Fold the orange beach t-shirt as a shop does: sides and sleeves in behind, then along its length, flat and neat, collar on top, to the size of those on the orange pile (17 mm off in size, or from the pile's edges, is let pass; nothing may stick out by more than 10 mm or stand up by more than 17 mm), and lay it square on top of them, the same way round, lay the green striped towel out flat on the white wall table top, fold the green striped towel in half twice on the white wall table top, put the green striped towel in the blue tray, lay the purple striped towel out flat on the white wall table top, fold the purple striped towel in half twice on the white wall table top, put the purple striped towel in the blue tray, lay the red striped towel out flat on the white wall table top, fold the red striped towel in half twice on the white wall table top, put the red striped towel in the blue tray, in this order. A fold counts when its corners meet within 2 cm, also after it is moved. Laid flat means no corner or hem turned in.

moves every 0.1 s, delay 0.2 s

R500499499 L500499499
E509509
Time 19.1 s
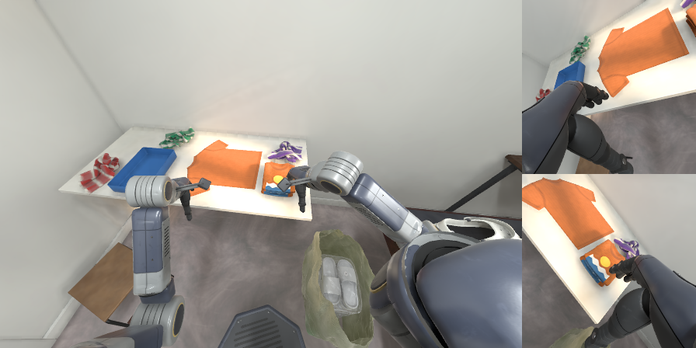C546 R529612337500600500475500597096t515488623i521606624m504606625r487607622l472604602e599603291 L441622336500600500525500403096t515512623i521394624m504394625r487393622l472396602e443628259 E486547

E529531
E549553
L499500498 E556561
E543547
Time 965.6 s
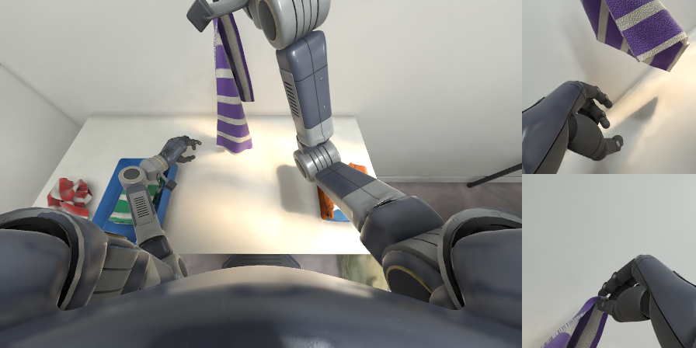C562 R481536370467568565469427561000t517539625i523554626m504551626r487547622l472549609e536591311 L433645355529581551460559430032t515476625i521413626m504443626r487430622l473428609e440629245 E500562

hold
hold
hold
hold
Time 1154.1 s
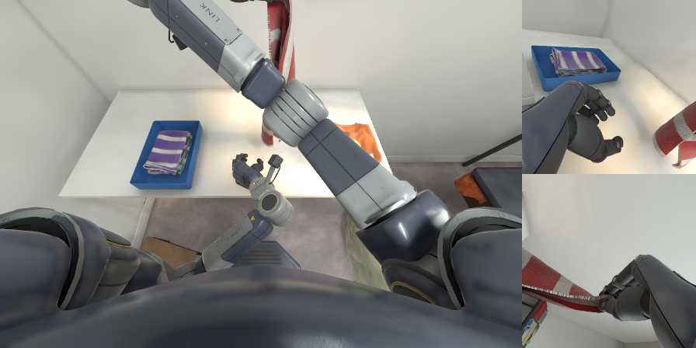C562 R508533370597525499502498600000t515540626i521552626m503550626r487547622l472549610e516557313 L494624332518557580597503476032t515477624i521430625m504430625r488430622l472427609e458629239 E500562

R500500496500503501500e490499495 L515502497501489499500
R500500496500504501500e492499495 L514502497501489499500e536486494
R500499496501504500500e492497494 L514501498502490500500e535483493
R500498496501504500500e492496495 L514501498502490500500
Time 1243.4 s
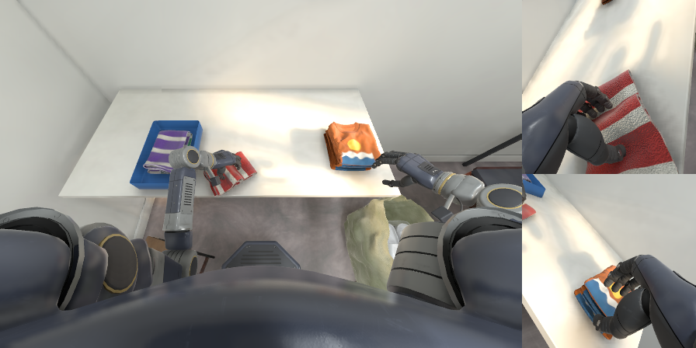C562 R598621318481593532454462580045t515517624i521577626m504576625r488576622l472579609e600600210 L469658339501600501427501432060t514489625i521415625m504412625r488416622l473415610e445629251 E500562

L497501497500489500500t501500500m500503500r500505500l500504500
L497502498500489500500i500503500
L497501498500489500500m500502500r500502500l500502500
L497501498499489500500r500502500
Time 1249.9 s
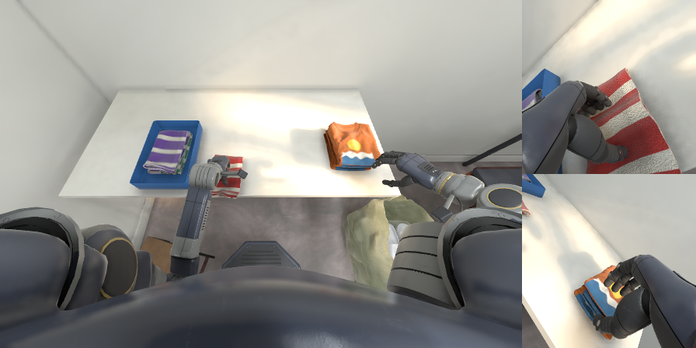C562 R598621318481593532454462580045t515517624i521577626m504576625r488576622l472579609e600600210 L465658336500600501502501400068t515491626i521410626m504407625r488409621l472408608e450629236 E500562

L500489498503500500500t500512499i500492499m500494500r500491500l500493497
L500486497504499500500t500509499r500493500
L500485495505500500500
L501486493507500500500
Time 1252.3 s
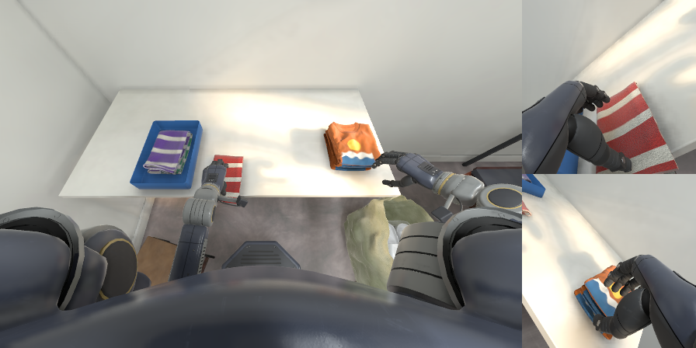C562 R598621318481593532454462580045t515517624i521577626m504576625r488576622l472579609e600600211 L466647325499595531500531405090t515506625i521401625m504401625r488400622l472401605e458617208 E500562

L499500495502500500500
L500500491504500500500
L500501487505500500500
L500501484506500500500
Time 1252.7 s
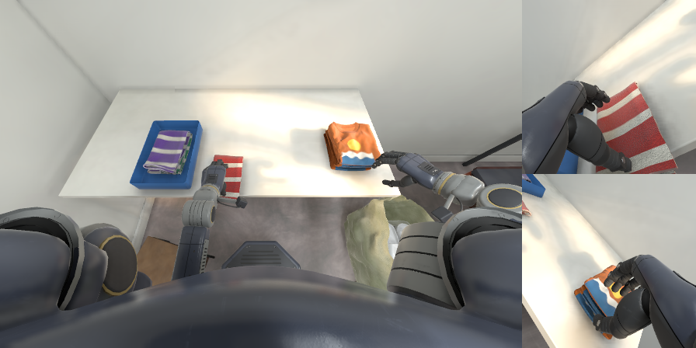C562 R598621318481593532454462580045t515517624i521577626m504576625r488576622l472579609e600600211 L466647324500595532500532405090t515506625i521401625m504401625r488400622l472401605e461615206 E500562

L500502483507500500500
L500504483508500499500
L500507483508500500500
L500509483507500500500
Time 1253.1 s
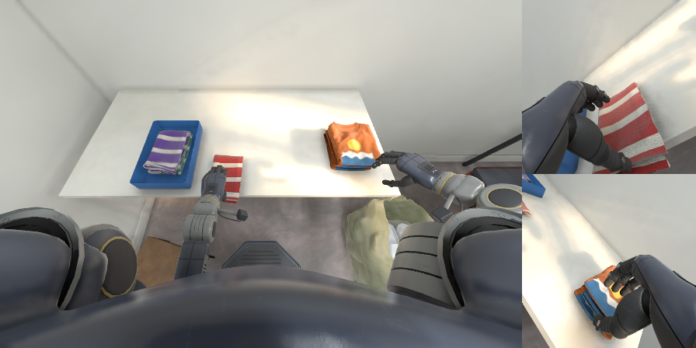C562 R598621318481593532454462580045t515517624i521577626m504576625r488576622l472579609e600600211 L467647319500591541500541409090t515506625i521401625m504401625r488400622l472401605e463607197 E500562

L500511485507500500500
L500513487508500500500
L500514488508500500500
L499514491508500500500e501497498
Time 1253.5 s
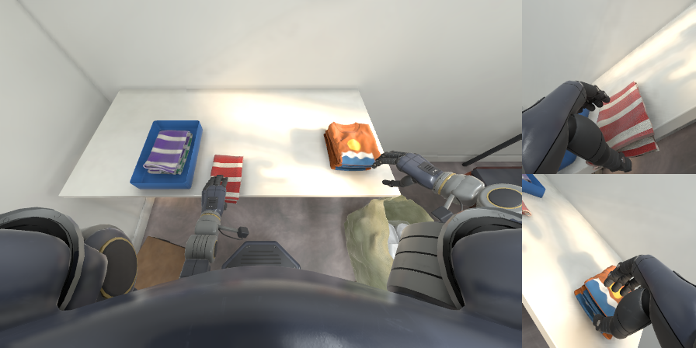C562 R598621318481593532454462580045t515517624i521577626m504576625r488576622l472579609e600600211 L467651312500586551500551414090t515506625i521401625m504401625r488400622l472401605e465598190 E500562

L499514493508500500500e499502501
L498513495507500500500
L499510497505500499500
L499506498504500499500
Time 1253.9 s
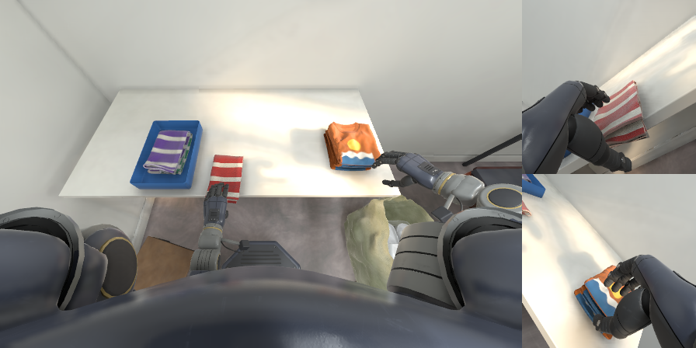C562 R598621318481593532454462580045t515517624i521577626m504576625r488576622l472579609e600600211 L467657308499579561500561421090t515506625i521401625m504401625r488400622l472401605e466596188 E500562

L499503499
hold
hold
L499503499501500500500
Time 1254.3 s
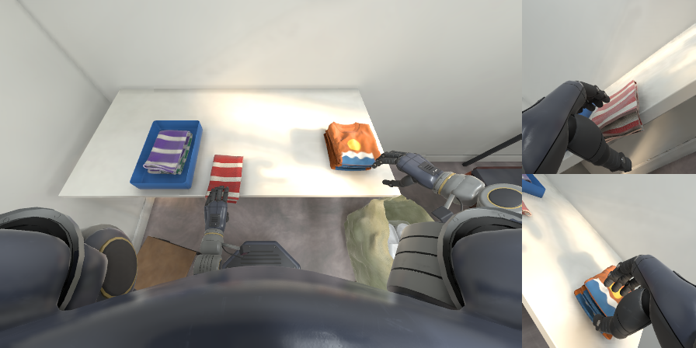C562 R598621318481593532454462580045t515517624i521577626m504576625r488576622l472579609e600600211 L467659307500575566500566425090t515506625i521401625m504401625r488400622l472401605e465598189 E500562

L498506499503500500500
L498509499505500500500
L498511498507500500500
L498512499509500500500
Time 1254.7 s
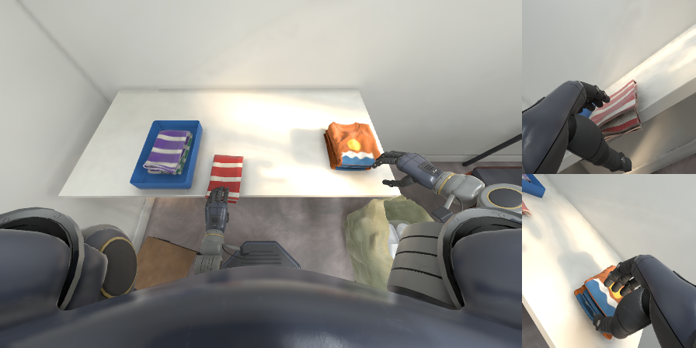C562 R598621318481593532454462580045t515517624i521577626m504576625r488576622l472579609e600600211 L467661307500574568500568426090t515506625i521401625m504401625r488400622l472401605e465598190 E500562

L498512501510500500500
L499512504510500500500
L499512507510500500500
L499509509509500500500
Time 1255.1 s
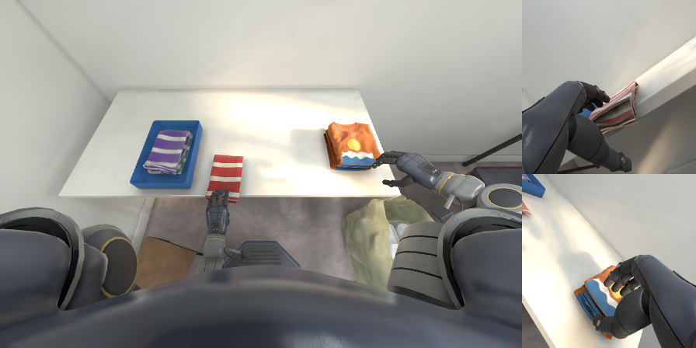C562 R598621318481593532454462580045t515517624i521577626m504576625r488576622l472579609e600600211 L467665307500564577500577436090t515506625i521401625m504401625r488400622l472401605e465603194 E500562

L499506510507500500500
L499502512505500500500
L500499514503500500500
L500496515502500500500
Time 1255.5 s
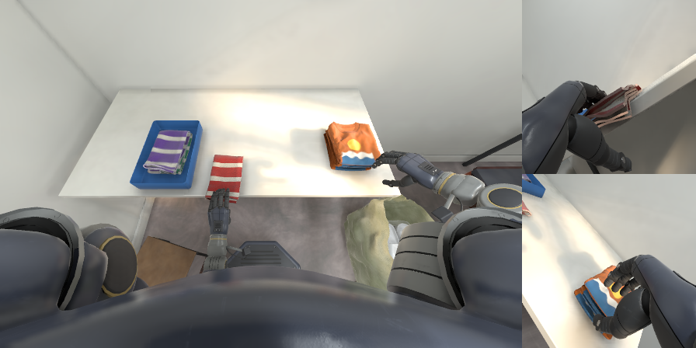C562 R598621318481593532454462580045t515517624i521577626m504576625r488576622l472579609e600600211 L467669311500553585500585447090t515506625i521401625m504401625r488400622l472401605e464610201 E500562

L499495513502500499500
L499493509503500499500
L499493505503500500500
L499491503
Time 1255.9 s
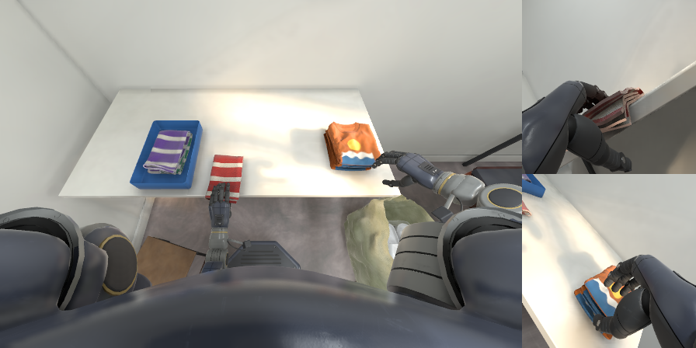C562 R598621318481593532454462580045t515517624i521577626m504576625r488576622l472579609e600600211 L467667318500550587500587450090t515506625i521401625m504401625r488400622l472401605e463614205 E500562

L499489501502500500500
L500491500502500500500
L499494500
L499496499501500500500
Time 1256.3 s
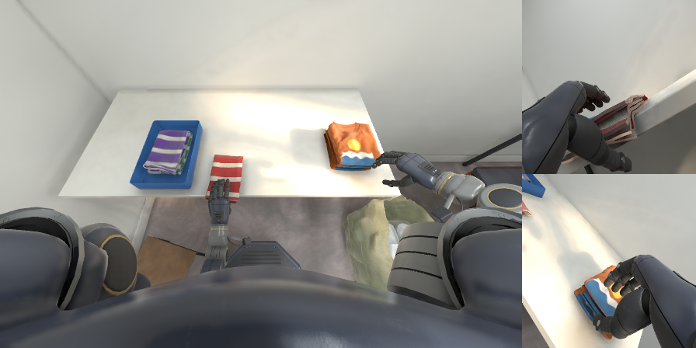C562 R598621318481593532454462580045t515517624i521577626m504576625r488576622l472579609e600600211 L467663319500547588500588453090t515506625i521401625m504401625r488400622l472401605e463614205 E500562

hold
L499500500
hold
hold
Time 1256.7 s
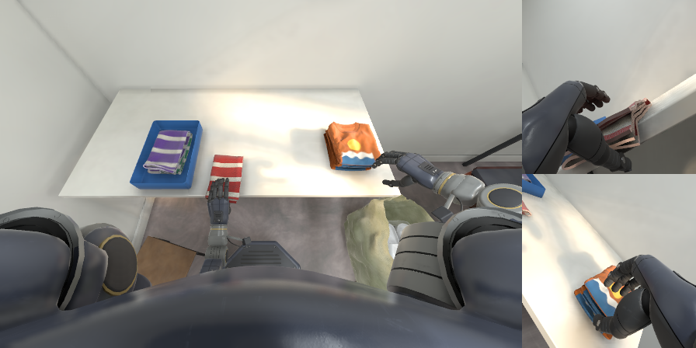C562 R598621318481593532454462580045t515517624i521577626m504576625r488576622l472579609e600600211 L467661319499545589500589455090t515506625i521401625m504401625r488400622l472401605e464613204 E500562

L499498499
L499496499
L499494499499500500500
L499492498
L499491498498500500500
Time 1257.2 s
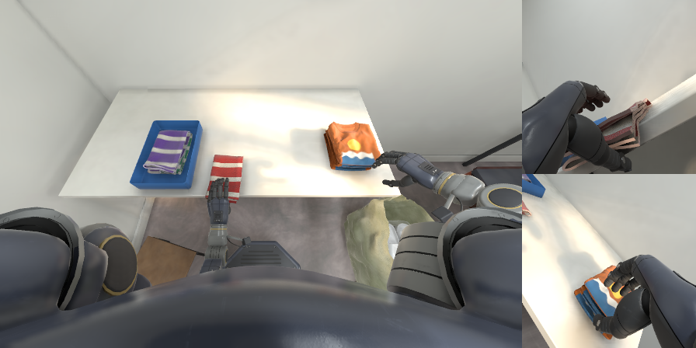C562 R598621318481593532454462580045t515517624i521577626m504576625r488576622l472579609e600600211 L467661319499545589500589455090t515506625i521401625m504401625r488400622l472401605e464613204 E500562

L499490499496500500500
L500490501495500499500
L500491502494500499500
L499492502494500500500
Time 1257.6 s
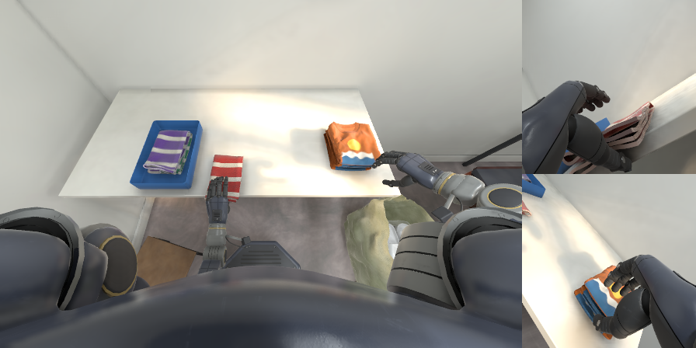C562 R598621318481593532454462580045t515517624i521577626m504576625r488576622l472579609e600600211 L467657319499549587500587451090t515506625i521401625m504401625r488400622l472401605e464610201 E500562

L499494502494500500500
L499496502496500500500
L499498502497500500500
L499499501
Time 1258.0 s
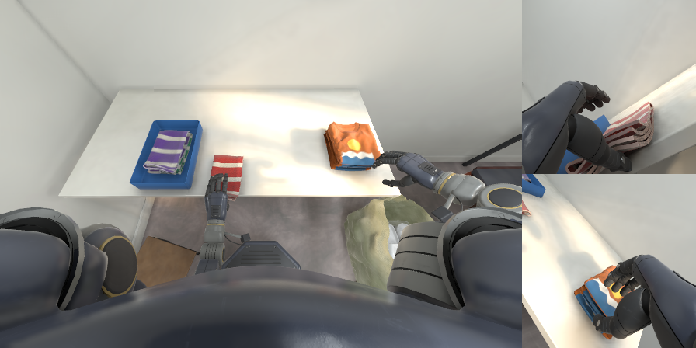C562 R598621318481593532454462580045t515517624i521577626m504576625r488576622l472579609e600600211 L467654320500556583500583444090t515506625i521401625m504401625r488400622l472401605e464608198 E500562

hold
hold
L499498500499500500500t500496500i500504500m500504500r500504500l500503502
L499497501t500488500i500512500m500512500r500512500l501510504
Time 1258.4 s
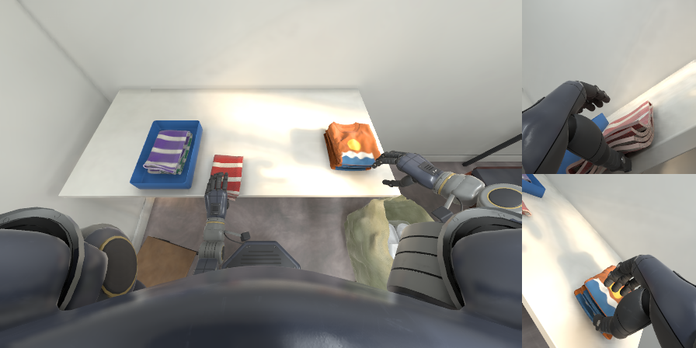C562 R598621318481593532454462580045t515517624i521577626m504576625r488576622l472579609e600600211 L467653320500559581500581441090t515506625i521401625m504401625r488400622l472401605e464607197 E500562

L499498500498500500500i500512500m500512500r500512500
L499499500498500500500t500490500i500511500m500512500r500512500l500508502
L499500500498500500500t500490500i500511500m500512500r500511500l500507501
L499501500498500500500t500490500i500505500m500505500r500505500l500505500
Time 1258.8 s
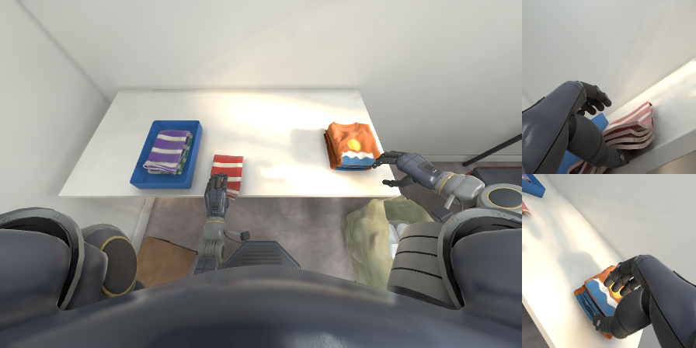C562 R598621318481593532454462580045t515517624i521577626m504576625r488576622l472579609e600600211 L467653320499560580500580440069t515496625i521412625m504411625r488411622l473409608e465607197 E500562

L499501500498500500500t500498500i500505500m500505500r500505500l500504500
L499500500498500499500t500498500m500502500l500504500
L499500500498500499500i500501500m500501500r500506500l500507500
L499501500498500500500t500492499i500503499m500502499r500505500l500507500
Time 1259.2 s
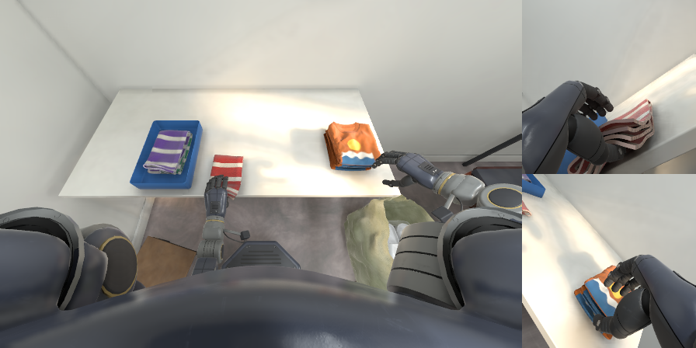C562 R598621318481593532454462580045t515517624i521577626m504576625r488576622l472579609e600600211 L467653320499563578500578437050t515486625i521421626m504421625r488420622l473417609e465606196 E500562

L499501501498500500500t500499500i500502500m500501500r500501500l500502500
L499501501498500500500t500493499i500505500m500503500r500504500l500504500
L499501501498500500500t500501500i500498500m500499500r500496500l500496500
Lm500499500r500496500
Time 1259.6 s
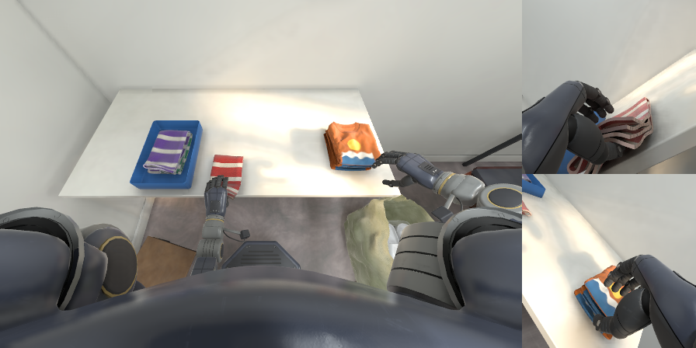C562 R598621318481593532454462580045t515517624i521577626m504576625r488576622l472579609e600600211 L467654321500565576500576435044t515483624i521424625m504423625r488426622l473424609e465606196 E500562

L499501501498500500500
hold
L499501499499500500500
L499502498
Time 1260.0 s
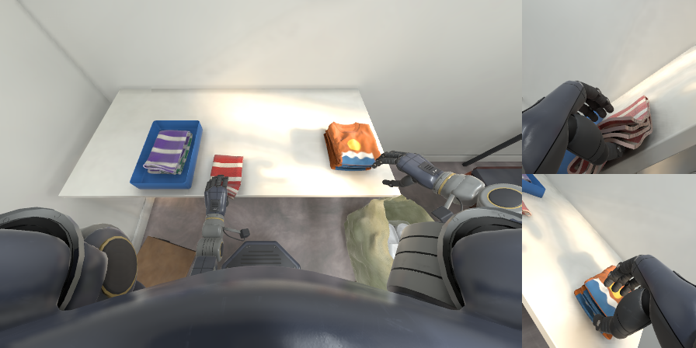C562 R598621318481593532454462580045t515517624i521577626m504576625r488576622l472579609e600600211 L467654321500567574500574433045t515483624i521423625m504423625r488422622l473420609e464606196 E500562

hold
hold
hold
L499500500499500500500t500494500i500504500m500505500r500505500l500504500
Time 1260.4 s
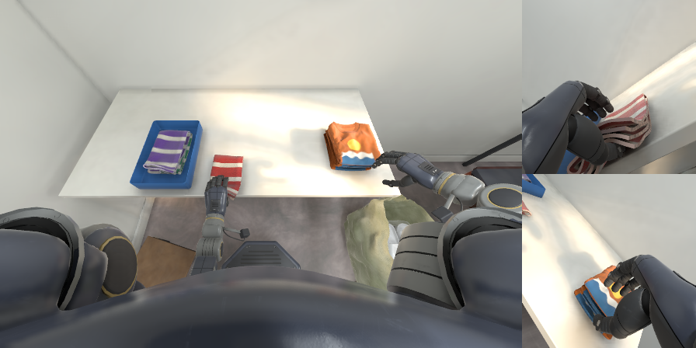C562 R598621318481593532454462580045t515517624i521577626m504576625r488576622l472579609e600600211 L467655321500568573500573432046t515483624i521422625m504423625r488422622l473420609e465606196 E500562

L499500500498500500500
Li500504500m500505500r500505500l500504500
L500501500498500500500t500496500i500504500m500505500r500505500l500504500
Lt500496500i500504500m500505500r500505500l500504500
L499502499498500500500t500496500i500504500m500505500r500505500l500504500
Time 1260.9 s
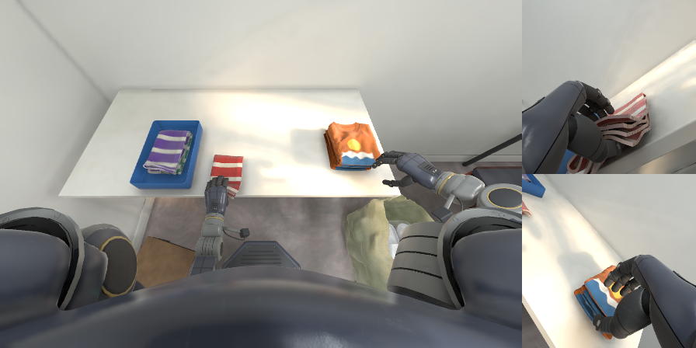C562 R598621318481593532454462580045t515517624i521577626m504576625r488576622l472579609e600600211 L467655321500569572500572431036t515478624i521426625m504428625r488427622l473424609e465606196 E500562

Lt500496500i500504500m500505500r500505500l500505500
L499502499498500499500t500496500i500504500m500505500r500505500l500505500
L499502499498500499500t500495500i500504500m500505500r500505500l500505500
L499502499498500500500t500495500i500504500m500505500r500506500l500505500
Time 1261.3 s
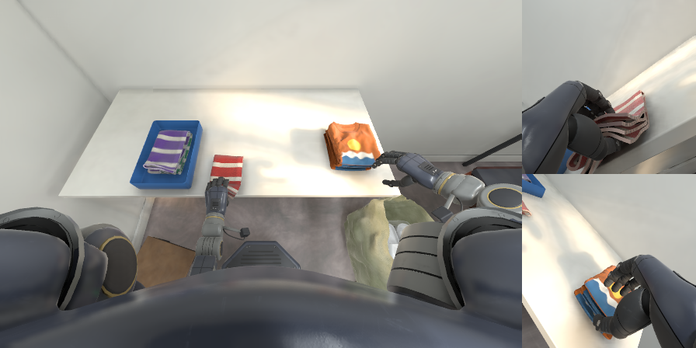C562 R598621318481593532454462580045t515517624i521577626m504576625r488576622l472579609e600600211 L467656320499571570500570429026t515474624i521432625m504434625r488434622l472430609e465606196 E500562

L499502500498500500500t500495500i500504500m500505500r500506500l500505500
L499502500498500500500t500495500i500504500m500505500r500506500l500505500
L499501500498500500500t500495500i500504500m500505500r500506500l500506500
L499501499498500500500t500494500i500504500m500506500r500506500l500506500
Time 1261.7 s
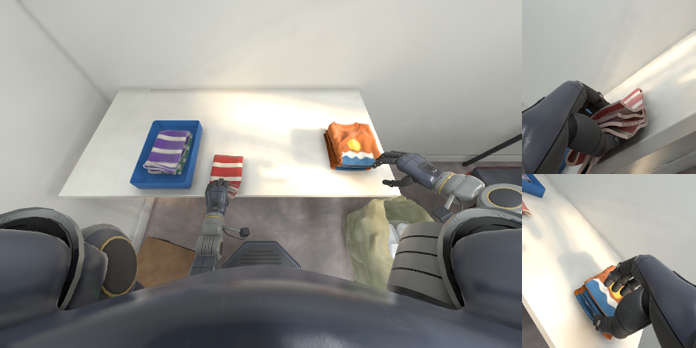C562 R598621318481593532454462580045t515517624i521577626m504576625r488576622l472579609e600600211 L467657320500574568500568426015t515469625i521437625m504440625r488441622l472436609e465606196 E500562

L499502498t500493499i500505500m500506499r500506500l500506500
Li500505500m500507499r500506499l500506500
L499501499t500496499i500506500m500507499r500505499l500506500
Li500507500m500502499l501506500
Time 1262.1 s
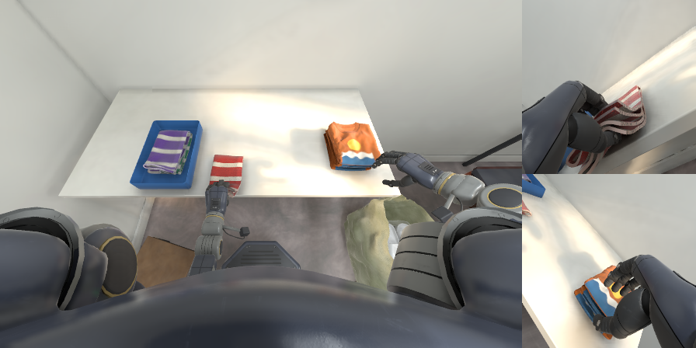C562 R598621318481593532454462580045t515517624i521577626m504576625r488576622l472579609e600600211 L467657320500575566500566425010t515467626i521440626m504445626r488448622l472444609e465606196 E500562

Li500508499
Li500509498
Lt501488497i500506498m500504498
Lt502480494i499509496m500506497
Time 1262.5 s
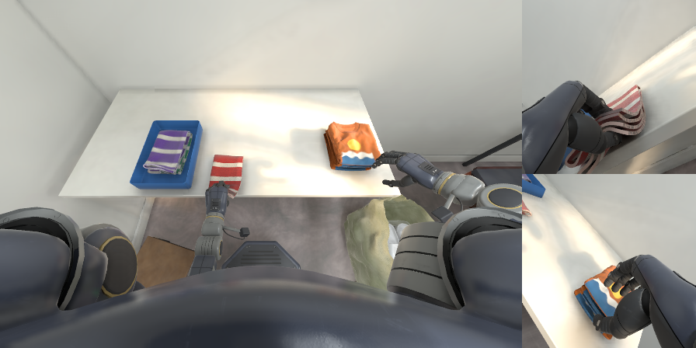C562 R598621318481593532454462580045t515517624i521577626m504576625r488576622l472579609e600600211 L467658320500575566500566425009t514470626i521445627m504446626r487452622l472451610e465606196 E500562

Lt503473491i499513495m501508497
Lt503472490i499514494
hold
L499498501499500500500m500508496
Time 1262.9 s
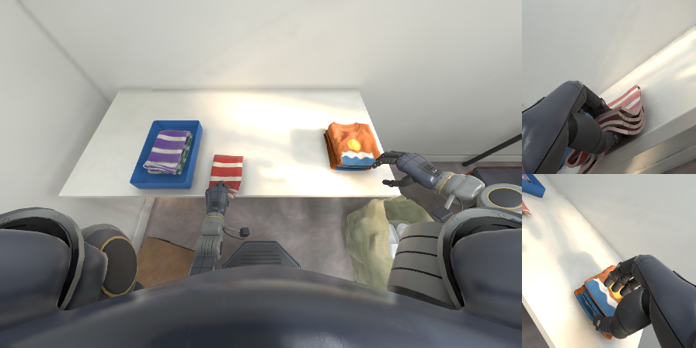C562 R598621318481593532454462580045t515517624i521577626m504576625r488576622l472579609e600600211 L467658320500575566500566425006t515468626i522446626m504447626r487452622l473452610e465606196 E500562

L499495502
L499491504498500500500
L499490505497500500500
L499488506497500500500
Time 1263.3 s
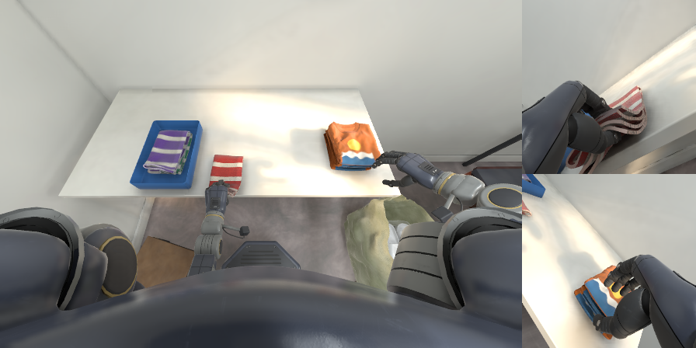C562 R598621318481593532454462580045t515517624i521577626m504576625r488576622l472579609e600600211 L467656320500576565500565424006t515467625i522446626m503447626r487452622l473452610e465606196 E500562

L499487507496500500500
L499486508496500500500
L499486508496500499500
L499487508496500499500
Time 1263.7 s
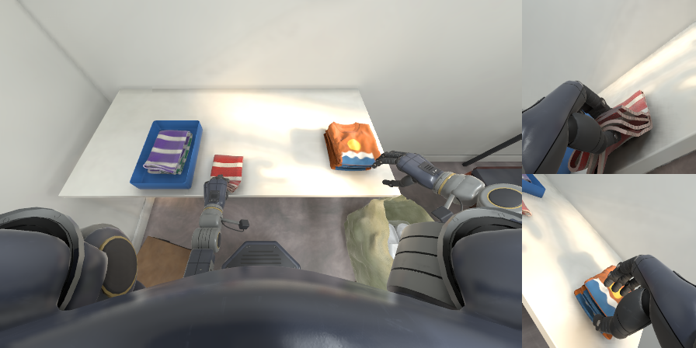C562 R598621318481593532454462580045t515517624i521577626m504576625r488576622l472579609e600600211 L467651323499580560500560420006t515468625i522446626m503447626r487452622l473452610e464607197 E500562

L499487508496500500500
L499488508496500500500
L499489508496500500500
L499492505497500500500
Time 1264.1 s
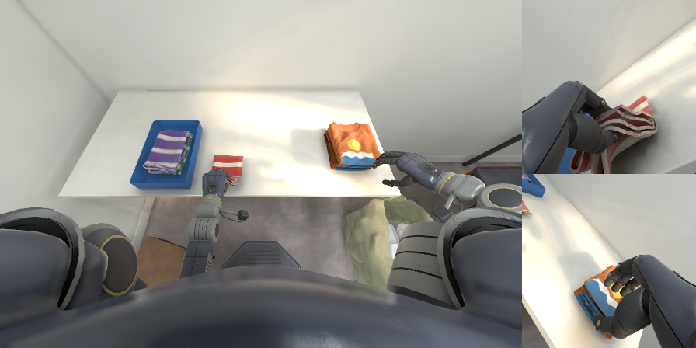C562 R598621318481593532454462580045t515517624i521577626m504576625r488576622l472579609e600600211 L467645327500583555500555417006t515468625i522446626m503447626r487452622l473452610e464609199 E500562

L499494503498500500500
L499497502
hold
hold
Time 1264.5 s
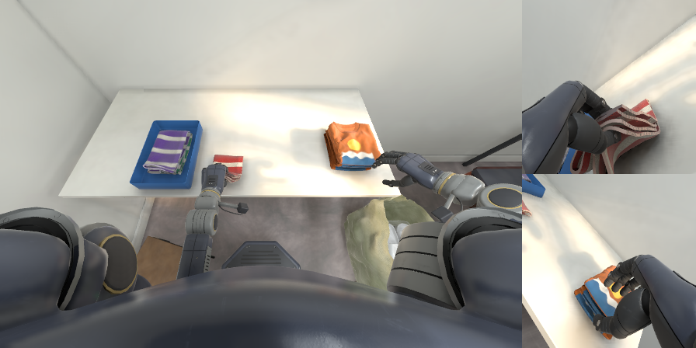C562 R598621318481593532454462580045t515517624i521577626m504576625r488576622l472579609e600600211 L467642329500586552500552414006t515468625i522446626m503448626r487452622l473452610e465612202 E500562

hold
L499500499
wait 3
L499499500
L499496502
L499493504499500500500
L499489507497500500500
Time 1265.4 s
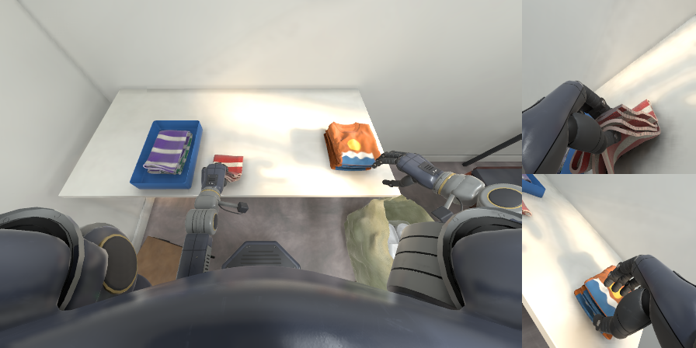C562 R598621318481593532454462580045t515517624i521577626m504576625r488576622l472579609e600600211 L467642329500586552500552414006t515468625i522446626m503448626r487452622l473452610e464612203 E500562

L499486509497500499500
L498483511497500499500
L499482512497500500500
L498480513497500500500
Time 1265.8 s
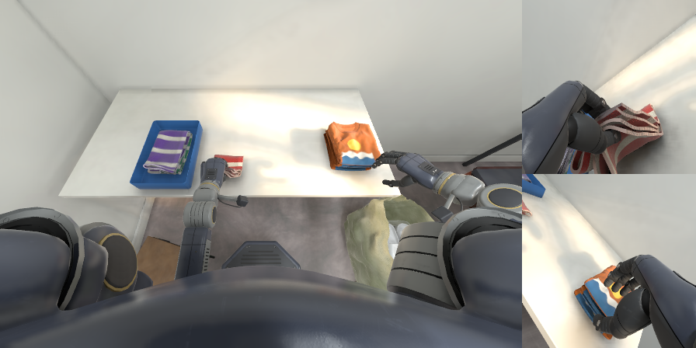C562 R598621318481593532454462580045t515517624i521577626m504576625r488576622l472579609e600600211 L467638332500587549500549413006t515468625i522446626m503448626r487452622l473452610e464615207 E500562

L498481513496500500500
L498481513497500500500
L498482513497500500500
L498482513497500500500
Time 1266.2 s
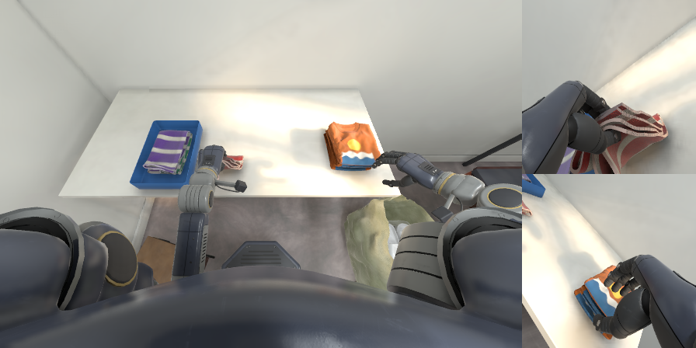C562 R598621318481593532454462580045t515517624i521577626m504576625r488576622l472579609e600600211 L467630337500590544500544410006t515468626i522446626m503448626r487452622l473452610e461622218 E500562

L497482514497500500500
L496482514497500499500
L496482514497500499500
L496482515497500500500
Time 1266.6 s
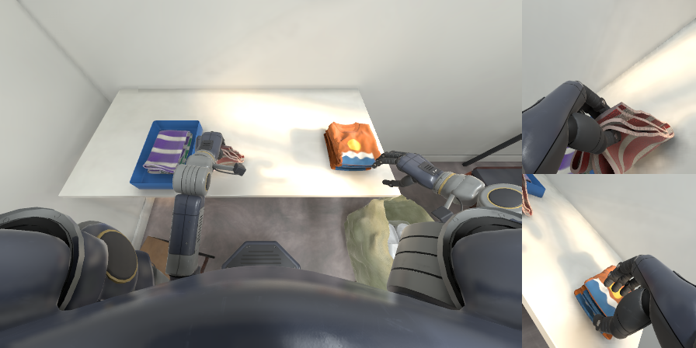C562 R598621318481593532454462580045t515517624i521577626m504576625r488576622l472579609e600600210 L466622343499592540500540408006t515468626i522446626m503448626r487452622l473452610e452628235 E500562

L496483515497500500500
L494483514497500500500
L493483514497500500500
L494483513497500500500
